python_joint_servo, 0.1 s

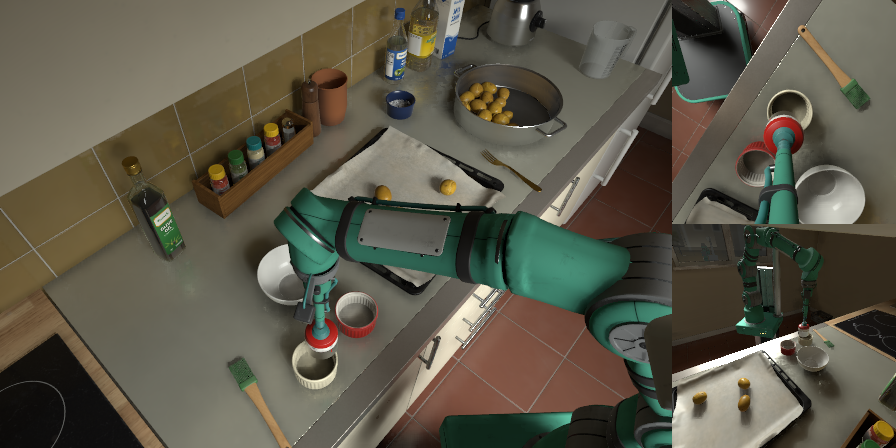R joints -61 -2 27 86 -23 82 37, 295 423 1040, 0 0 -100, 0 100 0, 0. Torso joints 533. Camera -111 400 1845, 63 -1 -77, -3 -100 -1
arm.servo_j([-1.061, -0.033, 0.465, 1.504, -0.410, 1.427, 0.652])
arm.gripper.move(0.000)
torso.move(0.533)

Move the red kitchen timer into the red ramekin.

arm.servo_j([-0.961, -0.048, 0.462, 1.525, -0.410, 1.425, 0.554])
